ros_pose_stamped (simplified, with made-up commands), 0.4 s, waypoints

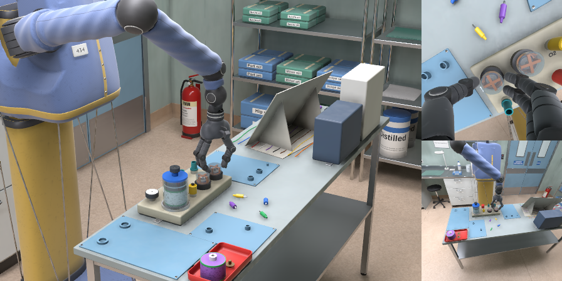R 676 32 53, -1 0 -100, -52 -85 1, 50, tips 0 -37 176, 15 35 178, -15 36 178. Base. Camera 1766 -1876 1052, -46 80 -38, 87 50 0
pose: {position: {x: 0.6758, y: 0.0325, z: 0.0527}, orientation: {x: 0.962, y: -0.271, z: -0.003, w: 0.002}}
gripper: {position: 0.0498}
thumb: {thumb_x: 0.0000, thumb_y: -0.0368, thumb_z: 0.1765}
index: {index_x: 0.0152, index_y: 0.0354, index_z: 0.1779}
middle: {middle_x: -0.0152, middle_y: 0.0356, middle_z: 0.1779}
base: {forward: 0.0000, left: 0.0000, turn_left: 0.000}

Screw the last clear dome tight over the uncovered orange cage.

pose: {position: {x: 0.6738, y: 0.0330, z: 0.0528}, orientation: {x: 0.989, y: 0.146, z: -0.001, w: 0.001}}
gripper: {position: 0.0501}
thumb: {thumb_x: 0.0000, thumb_y: -0.0370, thumb_z: 0.1764}
index: {index_x: 0.0152, index_y: 0.0349, index_z: 0.1778}
middle: {middle_x: -0.0152, middle_y: 0.0359, middle_z: 0.1780}
